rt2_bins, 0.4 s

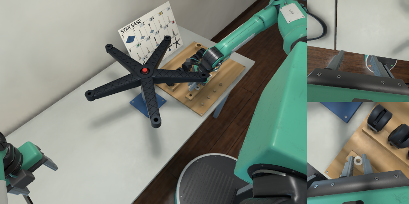R 428 -285 75, 30 22 -93, 59 -80 0, 23. L 576 420 338, 0 -1 -100, -20 -98 0, 72. Base. Camera 243 350 843, 32 -47 -82, -85 -52 -3

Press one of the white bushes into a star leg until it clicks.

0 167 114 176 128 129 113 255 128 128 128 128 128 128 89 128 128 128
